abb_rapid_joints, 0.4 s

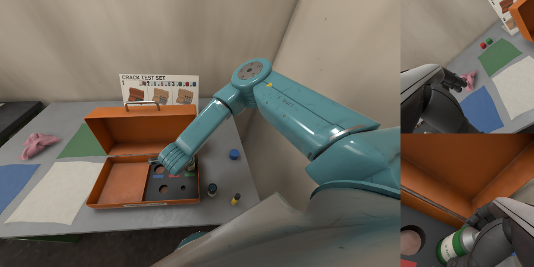R joints 95 15 -122 115 -124 94 -29, 403 -117 900, -1 -2 -100, 74 -68 0, 48, tips 15 13 125, 21 76 126, 4 76 125. L joints 60 85 -21 76 94 -88 -24, 426 583 1193, 0 0 -100, -97 26 0, 96, tips 15 12 123, 21 -106 124, 4 -106 125. Torso joints 352. Base. Head -26 49. Camera 124 -34 1405, 60 -29 -75, -43 -90 0
T_ROB_R: MoveAbsJ [94.8,15.1,-121.7,115.3,-124.0,94.4,-29.5], vmax, fine, tool0;
T_ROB_R: g_MoveTo 47.9;
T_ROB_R: Set_thumb [15.2,12.9,124.6];
T_ROB_R: Set_index [21.0,75.7,125.5];
T_ROB_R: Set_middle [4.1,75.7,125.4];
T_ROB_L: MoveAbsJ [59.6,84.5,-21.4,76.2,94.3,-87.7,-24.4], vmax, fine, tool0;
T_ROB_L: g_MoveTo 96.0;
T_ROB_L: Set_thumb [15.2,12.0,123.1];
T_ROB_L: Set_index [21.2,-105.7,124.2];
T_ROB_L: Set_middle [4.1,-106.2,125.3];
Set_torso [351.7];
Set_base [0.0,0.0,0.0];
Set_head [-25.8,48.6];

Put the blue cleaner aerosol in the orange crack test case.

T_ROB_R: g_MoveTo 67.2;
T_ROB_R: Set_thumb [15.2,5.9,124.6];
T_ROB_R: Set_index [21.0,87.6,125.5];
T_ROB_R: Set_middle [4.1,87.3,125.3];
